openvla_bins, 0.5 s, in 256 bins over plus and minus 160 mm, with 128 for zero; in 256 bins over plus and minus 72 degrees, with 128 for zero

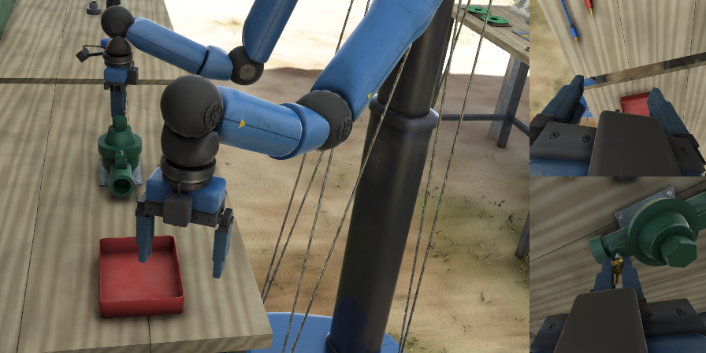R -360 -161 1634, -9 87 48, -1 48 -88, 16. L -113 111 906, -11 88 46, -98 -19 12, 94. Camera 810, 9 -87 -48

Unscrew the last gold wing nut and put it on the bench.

113 127 140 122 183 158 0 128 128 128 128 128 128 255
